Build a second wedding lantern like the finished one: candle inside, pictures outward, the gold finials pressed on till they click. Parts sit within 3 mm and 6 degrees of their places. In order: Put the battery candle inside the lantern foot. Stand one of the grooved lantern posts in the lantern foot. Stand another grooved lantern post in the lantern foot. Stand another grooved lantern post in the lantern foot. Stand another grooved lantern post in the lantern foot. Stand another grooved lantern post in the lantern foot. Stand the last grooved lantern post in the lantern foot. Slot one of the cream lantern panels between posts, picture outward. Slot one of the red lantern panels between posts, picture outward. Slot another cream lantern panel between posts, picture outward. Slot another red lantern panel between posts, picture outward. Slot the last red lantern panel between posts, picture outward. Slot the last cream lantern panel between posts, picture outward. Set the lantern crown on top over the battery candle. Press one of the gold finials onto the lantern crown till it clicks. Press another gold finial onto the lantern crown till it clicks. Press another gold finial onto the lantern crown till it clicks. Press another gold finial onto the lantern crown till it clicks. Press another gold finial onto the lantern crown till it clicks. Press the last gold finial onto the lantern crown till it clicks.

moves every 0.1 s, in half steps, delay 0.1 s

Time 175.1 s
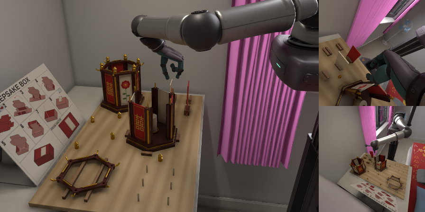C528 R515613525502600500599498516014t515527625i515567626m507544574r490540566l478539559e527546441

R584550603501546502500e489528619
R560556572501532502500
R535550539501518502500
R516536517
R506520504500502500500
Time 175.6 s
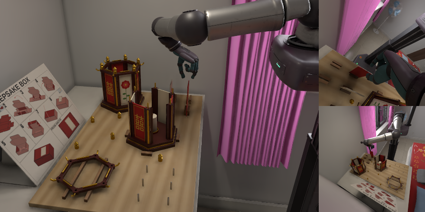C528 R531623545500600500599500486014t515527625i515567626m507544574r490540566l478539559e525551463

hold
hold
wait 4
R499498498
hold
hold
